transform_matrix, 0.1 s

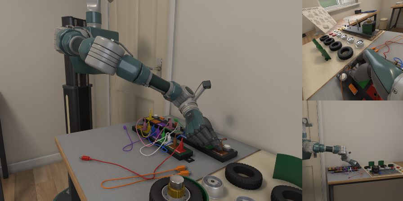R 714 -129 36, 74 5 -67, 8 -100 2, 0, tips 17 39 123, 16 57 125, 7 45 63, -10 43 56, -22 42 51. Base. Camera 810 -708 293, -50 84 -21, 86 52 3
matrix: 0.671 0.084 0.736 0.714 0.068 -0.996 0.052 -0.129 0.738 0.015 -0.674 0.036; gripper: 0.000; thumb: 0.017 0.039 0.123; index: 0.016 0.057 0.125; middle: 0.007 0.045 0.063; ring: -0.010 0.043 0.056; little: -0.022 0.042 0.051
base: 0.000 0.000 0.000

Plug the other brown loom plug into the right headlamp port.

matrix: 0.678 0.087 0.730 0.712 0.068 -0.996 0.055 -0.128 0.732 0.012 -0.681 0.028; thumb: 0.020 0.066 0.110; index: 0.021 0.029 0.111; middle: 0.007 0.045 0.062; ring: -0.011 0.043 0.055; little: -0.021 0.041 0.051
